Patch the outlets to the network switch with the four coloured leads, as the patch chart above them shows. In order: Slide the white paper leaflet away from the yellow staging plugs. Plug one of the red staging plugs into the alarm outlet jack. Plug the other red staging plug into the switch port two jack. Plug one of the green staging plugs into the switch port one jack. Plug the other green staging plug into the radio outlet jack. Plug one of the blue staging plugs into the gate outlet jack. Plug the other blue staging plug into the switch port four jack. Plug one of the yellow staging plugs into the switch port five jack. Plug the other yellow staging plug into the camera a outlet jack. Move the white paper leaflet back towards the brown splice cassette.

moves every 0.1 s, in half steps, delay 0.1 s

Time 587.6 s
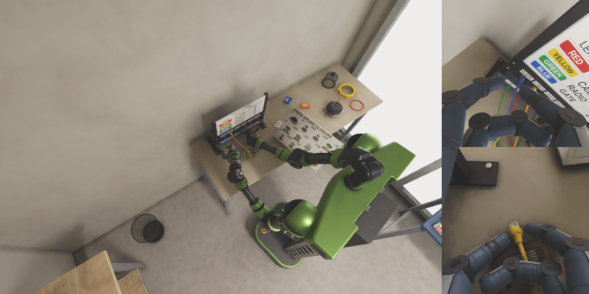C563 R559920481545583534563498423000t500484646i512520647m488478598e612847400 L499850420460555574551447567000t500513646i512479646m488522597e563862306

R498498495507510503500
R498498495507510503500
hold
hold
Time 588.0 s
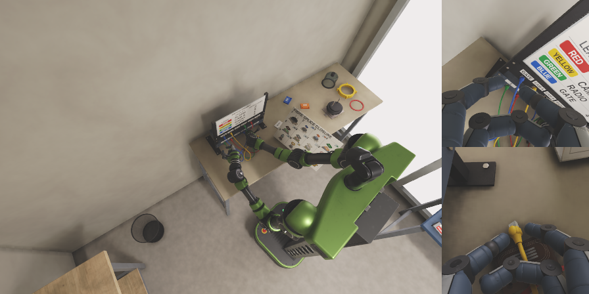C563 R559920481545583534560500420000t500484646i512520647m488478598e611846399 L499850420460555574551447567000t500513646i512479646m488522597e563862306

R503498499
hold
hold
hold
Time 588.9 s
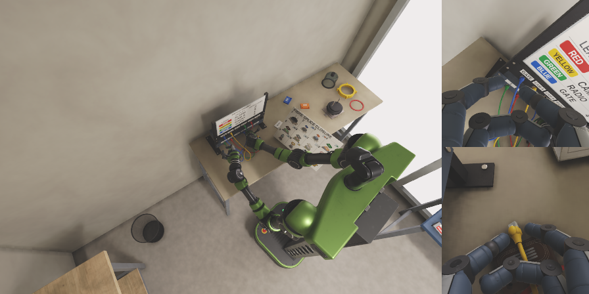C563 R559920481545582534559501419000t500484646i512520647m488478598e611847399 L499850420460555574551447567000t500513646i512479646m488522597e563862306

R501498498497500501500
R500498496496500503500
hold
R500498496
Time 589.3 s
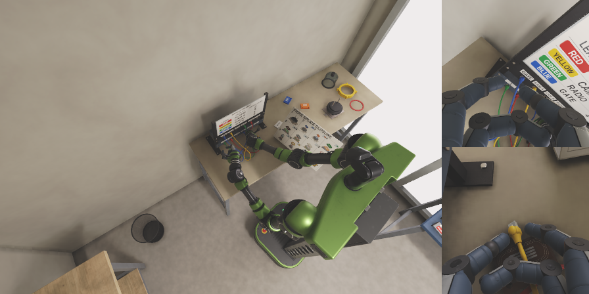C563 R559920480544583533559501419000t500484646i512520647m488478598e611847399 L499850420461555574551447567000t500513646i512479646m488522597e563862306

hold
R501498498
hold
hold
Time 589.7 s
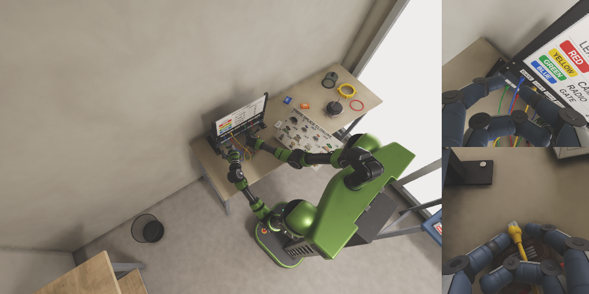C563 R558920480544584533559501419000t500484646i512520647m488478598e611847399 L499850420460555574551447567000t500513646i512479646m488522597e563862306

R501500498500506496500
R499500497501512494500
R498498499501510494500
hold
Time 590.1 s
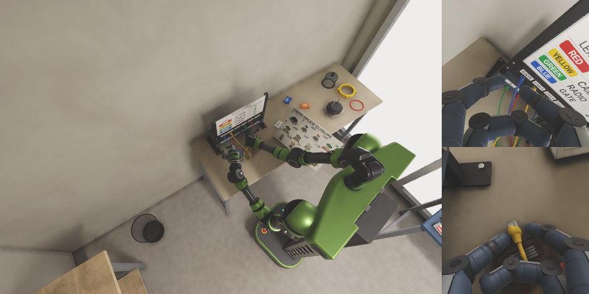C563 R558920480547583531556500417000t500484646i512520647m488478598e609845400 L499849420460555574551447567000t500513646i512479646m488522597e563862306

hold
hold
Rt500506500i500492500
Ri500474488
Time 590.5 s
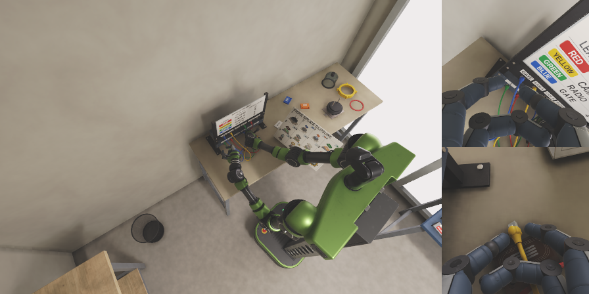C563 R558920480548582531555499416000t500484646i512520647m488478598e607843401 L499849420460555574551447567000t500513646i512479646m488522597e563862306

Ri500474488
Rt500505500i500474486
Rt500511497i500476485
Rt500518495i500476485
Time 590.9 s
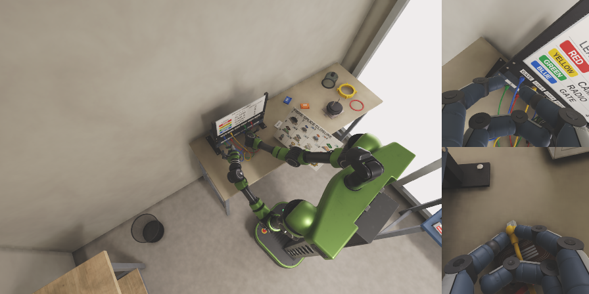C563 R558920480548582531555499416000t500484648i512508643m488478598e607843401 L499850420460555574551447567000t500513646i512479646m488522597e563862306

Rt500525490i500476484
Rt500530486
Rt500534481
hold
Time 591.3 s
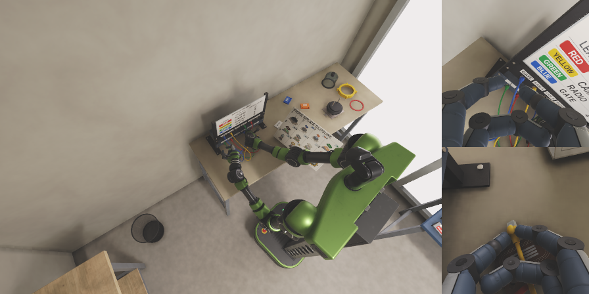C563 R558920480548582531555499416000t500487648i512509643m488478598e607843401 L499850420460555574551447567000t500513646i512479646m488522597e563862306

hold
hold
R504494497
R505488498
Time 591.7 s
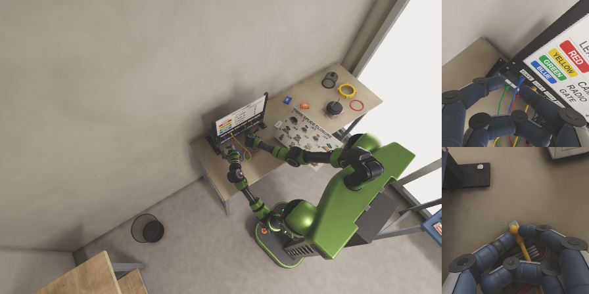C563 R558920480548582531555499416000t500491646i512512644m488478598e607843401 L499850420460555574551447567000t500513646i512479646m488522597e563862306

R508480502
R509474504
R511470505
R509468504
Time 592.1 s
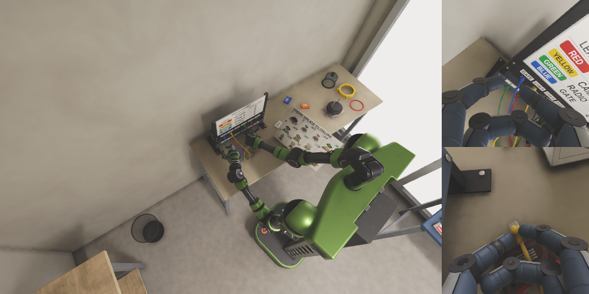C563 R559917481548582531555499416000t500491646i512512644m488478598e609845400 L499850420461555574551447567000t500513646i512479646m488522597e563862306

R510472503
R508480502
R504488500
hold
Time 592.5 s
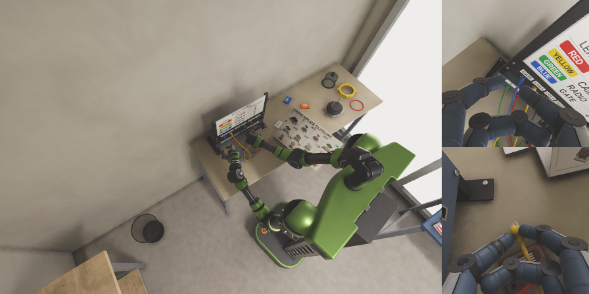C563 R560913481548582531555499416000t500491646i512512644m488478598e611846400 L499850420460555574551447567000t500513646i512479646m488522597e563862306

hold
hold
R503496499504500502500
R504496500506496505500
R507496499513492511500
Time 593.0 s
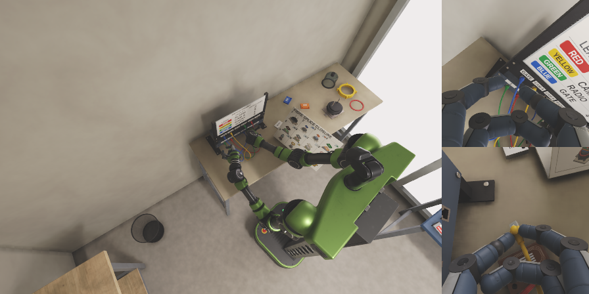C563 R560912482548582532555500417000t500491646i512512644m488478598e611847399 L499850420461555574551447567000t500513646i512479646m488522597e563862306

R509496500517488515500
R512496499523484518500
R513494500525480517500
R513494500526478515500
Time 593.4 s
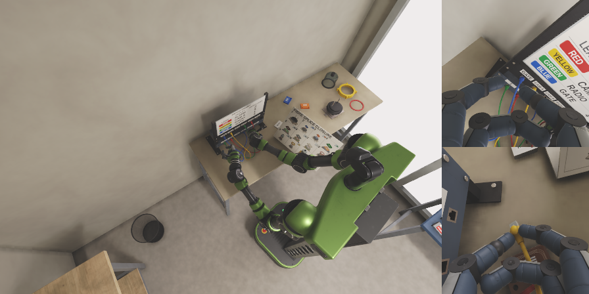C563 R561912482538581544561514422000t500491646i512512644m488478598e619852394 L499850420461555574551447567000t500513646i512479646m488522597e563862306

R513494502524476514500
R514494502524474514500
R516494503523472511500
R517494502523472511500
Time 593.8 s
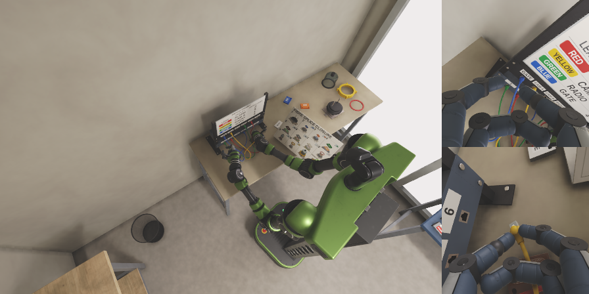C563 R563911483523576561570531435000t500491646i512512644m488478598e629858387 L499850420461555574551446567000t500513646i512479646m488522597e563862306

R517494502522470509500
R516494503521470508500
R513492504522468506500
R507492503520468505500
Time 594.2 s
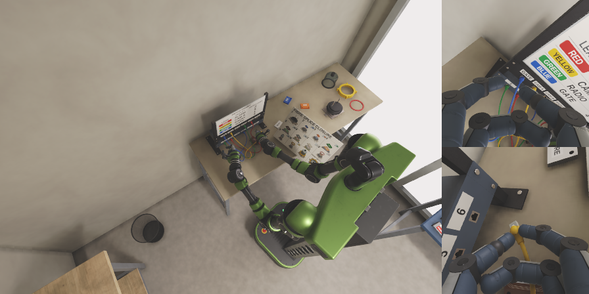C563 R565910484507568573578542454000t500491646i512512644m488478598e639862381 L499850420461555574551447567000t500513646i512479646m488522597e563862306

R502494501516466503500
R496494498514466502500
R492494498513464502500
R490494497512464499500
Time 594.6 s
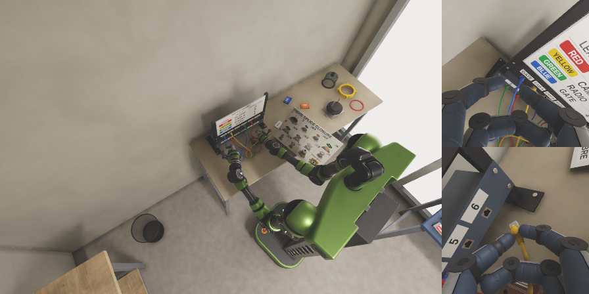C563 R565909485492561579584547472000t500491646i512512644m488478598e645863377 L499850420461555574551447567000t500513646i512479646m488522597e563862306

R488494497510464498500
R488496497506462496500
R487496498504462495500
R487496498503462493500
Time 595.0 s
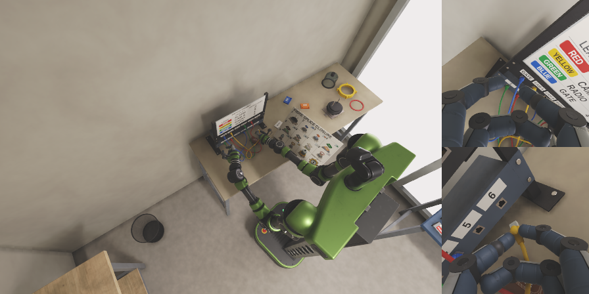C563 R562908484472556578588547498000t500491646i512512644m488478598e648863376 L499850420460555574551447567000t500513646i512479646m488522597e563862306

R487496498503464493500
R487496498502464492500
R487494500502466492500
R483494503502470492500
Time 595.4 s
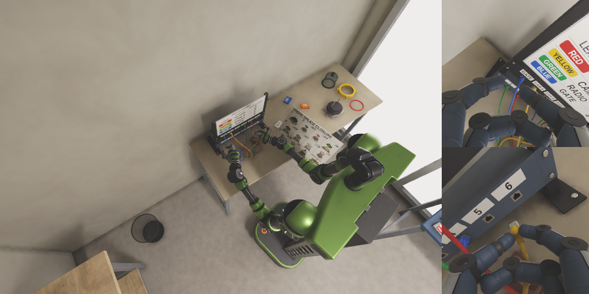C563 R560908484460556572589543516000t500491646i512512644m488478598e647863379 L499850420460555574551447567000t500513646i512479646m488522597e563862306

R479496503501476494500
R475498506499480497500
R472496507498484499500
R474496508500488500500
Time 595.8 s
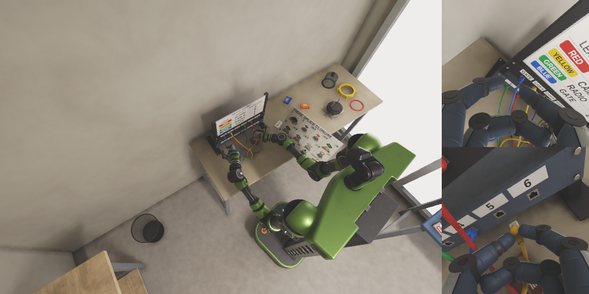C563 R555907485450558564586540532000t500491646i512512644m488478598e645862383 L499850420460555574551447567000t500513646i512479646m488522597e563862306

R477496507500490500500
R480498504500492500500
R486498502500494500500
hold
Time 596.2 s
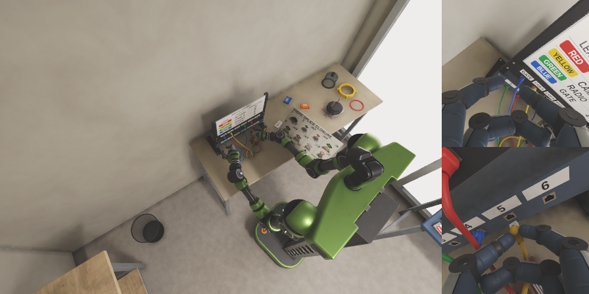C563 R551907486446558561584540536000t500491646i512512644m488478598e642861388 L499850420460555574551447567000t500513646i512479646m488522597e563862306

R498498499
hold
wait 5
R496498503
R493498505502500501500
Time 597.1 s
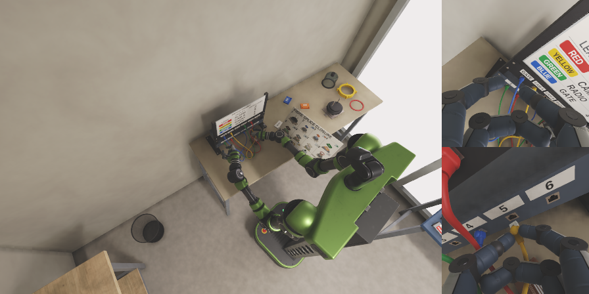C563 R550907486446558561584540537000t500491646i512512644m488478598e641860389 L499850420460555574551447567000t500513646i512479646m488522597e563862306

R492498507
R496500505
R498498504
hold
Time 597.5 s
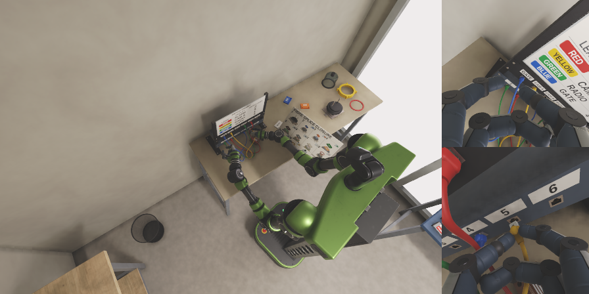C563 R549907488445557561584540538000t500491646i512512644m488478598e640860390 L499850420460555574551447567000t500513646i512479646m488522597e563862306

R500498500
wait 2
R500498500
hold
R501498503
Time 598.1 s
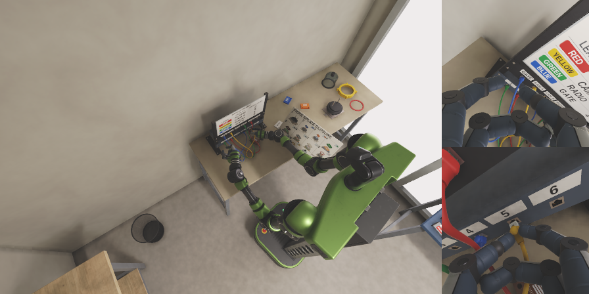C563 R549907488445557561584540538000t500491646i512512644m488478598e640860391 L499850420460555574551447567000t500513646i512479646m488522597e563862306

hold
R499498502
R500498500
hold
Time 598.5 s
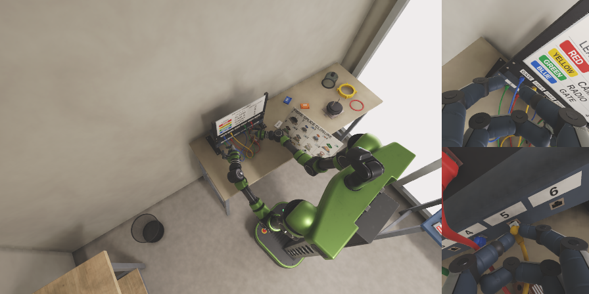C563 R549907489445557561584540538000t500491646i512512644m488478598e640860391 L499850420460555574551447567000t500513646i512479646m488522597e563862306

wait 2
R502500501
hold
R504498502502502501500
Rt500499500
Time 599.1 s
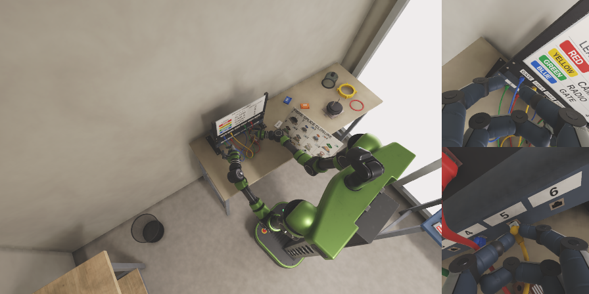C563 R549907489445557561584540538000t500491646i512512644m488478598e640859391 L499850420460555574551447567000t500513646i512479646m488522597e563862306

hold
R500498500500500500500t500501499
Rt500511496
Rt500520492
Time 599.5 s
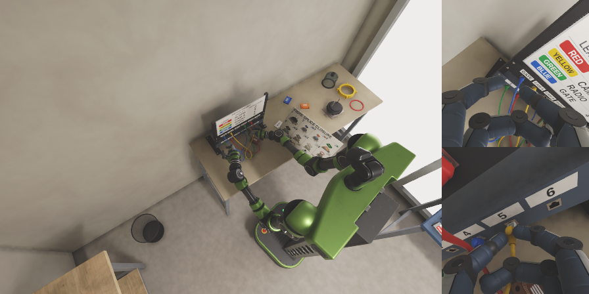C563 R549908489446557562584539537000t500481648i512505641m488478598e640860391 L499850420460555574551447567000t500513646i512479646m488522597e563862306

R498496499t500528487
hold
R501498498t500511497
R502500496t500514496
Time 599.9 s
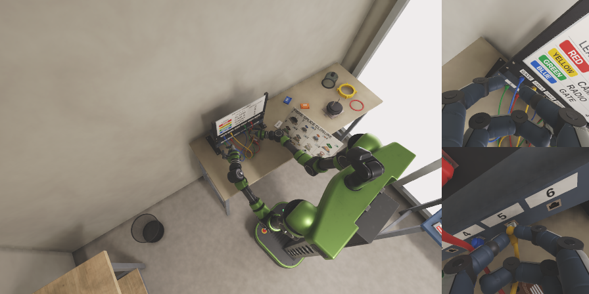C563 R549907489446557562584539537000t500485647i512507642m488478598e640860391 L499849420460555574551447567000t500513646i512479646m488522597e563862306

R503500495t500518495
R503498493t500525491
R504498491t500531487
Rt500535482
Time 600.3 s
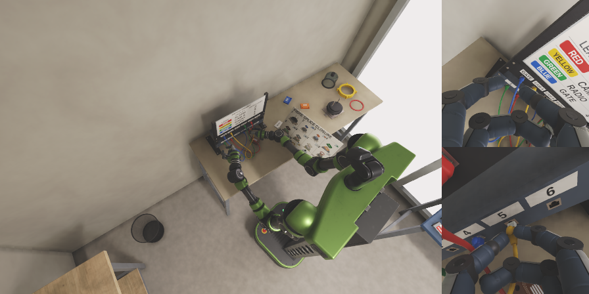C563 R549908489446557562584540537000t500485648i512507642m488478598e640860391 L499850420460555574551447567000t500513646i512479646m488522597e563862306

hold
hold
hold
Rt500499499i500474486
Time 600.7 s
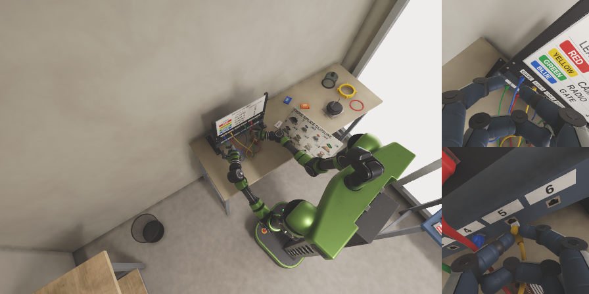C563 R550908488446557562584540537000t500491647i512512644m488478598e641860390 L499850420460555574551447567000t500513646i512479646m488522597e563862306

Rt500497500i500499500
Rt500496500
Rt500504498
Rt500508497i500502501
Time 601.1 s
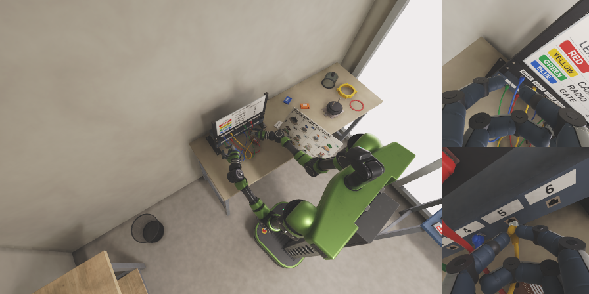C563 R550908488446557562584540537000t500485648i512510643m488478598e641860390 L499850420460555574551447567000t500513646i512479646m488522597e563862306

Rt500511496
Rt500513497
hold
Rt500498501
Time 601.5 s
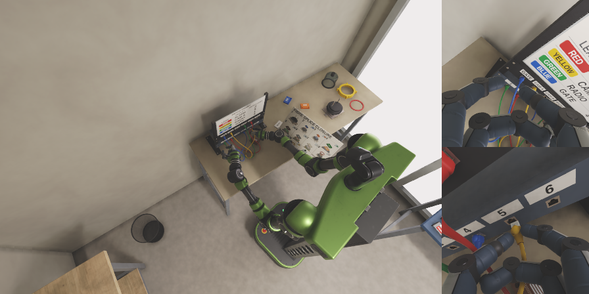C563 R550908488446557562584540537000t500490646i512515645m488478598e641860390 L499850420460555574551447567000t500513646i512479646m488522597e563862306

Rt500495502
Rt500492501
Rt500494500
Rt500498499
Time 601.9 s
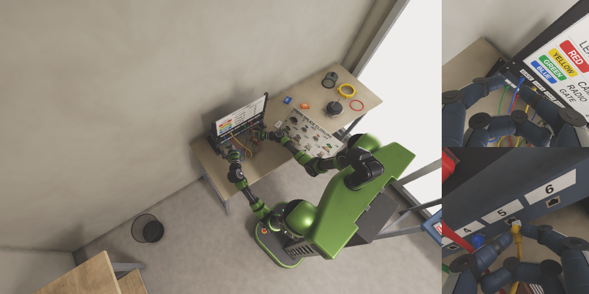C563 R550908488446557562584540537000t500487648i512514645m488478598e641860390 L499850420460555574551447567000t500513646i512479646m488522597e563862306

Rt500502499
Rt500504499i500492500
Rt500504499i500476487
Rt500503499
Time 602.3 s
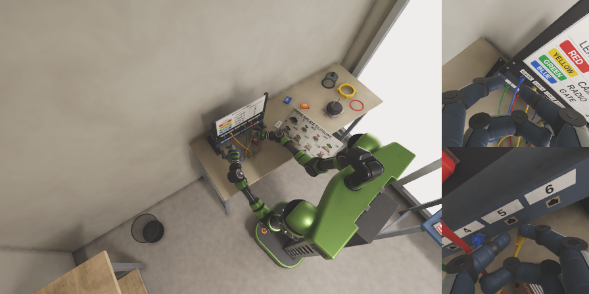C563 R550908488446557562584540537000t500486647i512511644m488478598e641860390 L499850420460555574551447567000t500513646i512479646m488522597e563862306

Rt500502499
Ri500491490
Ri500492490
hold
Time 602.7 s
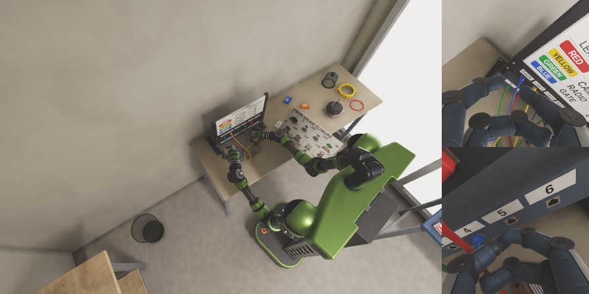C563 R550908488446557562584540537000t500487646i512493634m488478598e641860390 L499850420460555574551447567000t500513646i512479646m488522597e563862306

hold
hold
Ri500496495
hold
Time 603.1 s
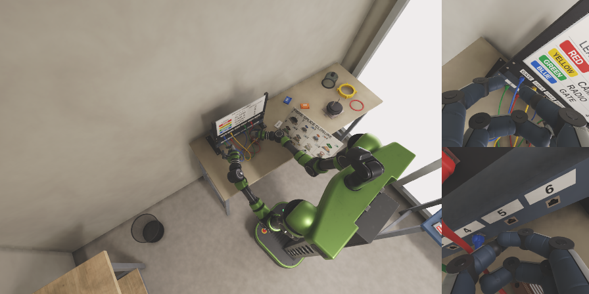C563 R550908488446557562584540537000t500488646i512490629m488478598e641860390 L499850420460555574551447567000t500513646i512479646m488522597e563862306

hold
Rt500500499i500509510
Ri500524514
Ri500524514
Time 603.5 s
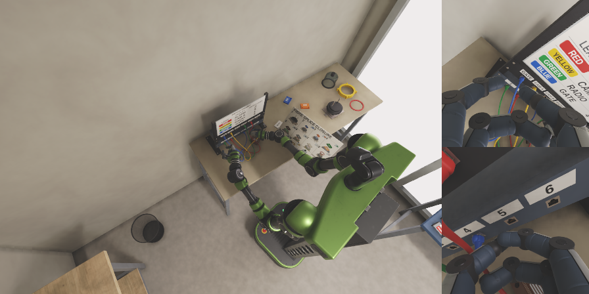C563 R550908488446557562584540537000t500488646i512492631m488478598e641860390 L499850420460555574551447567000t500513646i512479646m488522597e563862306

Ri500524512
Ri500515507
hold
hold
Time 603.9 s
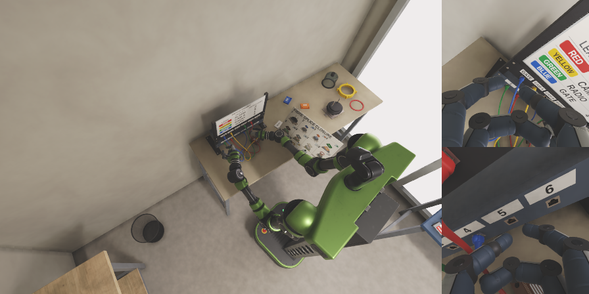C563 R550908488446557562584540537000t500488645i512517645m488478598e641860390 L499850420460555574551447567000t500513646i512479646m488522597e563862306

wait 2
R508498497
R515496496
R529496496
R539494497
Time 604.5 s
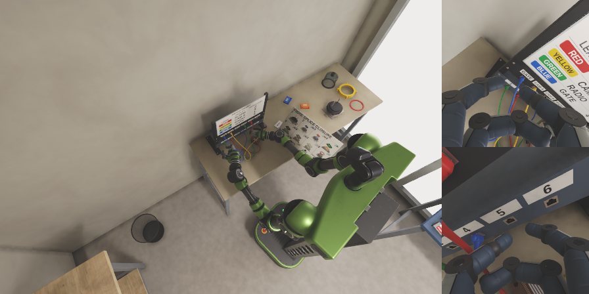C563 R551908488446557562584540537000t500488645i512521647m488478598e641860390 L499850420460555574551447567000t500513646i512479646m488522597e563862306

R544494497502504501500
R542492496501508503500
R536494495501516507500
R527494495500524509500
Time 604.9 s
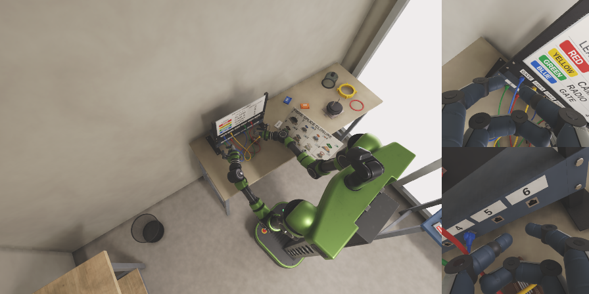C563 R558907488447557563584540536000t500488645i512521647m488478598e645862386 L499850420460555574551447567000t500513646i512479646m488522597e563862306

R521496493502530510500
R519494493502534510500
R519494493499534511500
R519494493497536510500
